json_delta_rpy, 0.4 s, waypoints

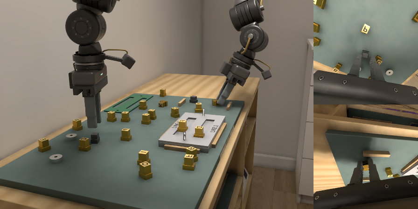R 408 -227 33, 41 18 -89, -41 91 0, 15. L 599 168 70, 0 0 -100, -34 94 0, 23. Base. Camera 165 732 307, 42 -86 -28, -90 -43 -3

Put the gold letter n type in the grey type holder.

{"right": {"position": {"x": 0.5, "y": 1.2, "z": 39.3}, "rotation": {"roll": 0.1, "pitch": -0.1, "yaw": 0.1}, "grip": 0.00}, "left": {"position": {"x": -0.1, "y": -0.2, "z": 0.2}}}
